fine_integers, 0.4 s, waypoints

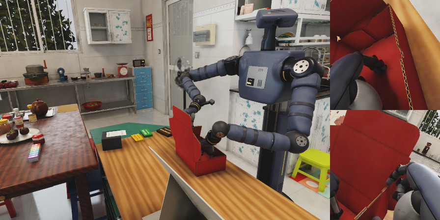R 507 -92 884, 40 39 -83, 86 16 49, 41, tips 15 9 118, 15 87 120, 7 44 74, -10 40 66, -21 39 59. L 485 42 759, 0 3 -100, -16 99 2, 88, tips 15 5 124, 23 -98 126, 6 -97 126, -10 -40 66, -21 -39 59. Base. Camera 1054 768 1299, -42 -86 -29, -89 45 -3
50684,-9224,88440,17776,23231,8925,4133,1458,880,11800,1477,8656,11998,655,4369,7374,-992,4012,6576,-2132,3889,5948,48507,4166,75890,-2498,31247,395,8782,1486,513,12440,2343,-9816,12550,636,-9722,12561,-959,-4048,6607,-2145,-3949,5950,0,0,0

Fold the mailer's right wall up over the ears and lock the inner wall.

49940,-8818,86687,17646,24623,7224,4074,1544,891,11755,1481,8626,12050,651,4369,7451,-996,4014,6630,-2158,3927,5928,48419,4633,75045,-2535,31316,868,8375,1485,501,12443,2341,-9857,12563,636,-9022,12661,-961,-4056,6547,-2147,-3951,5799,-2,0,5
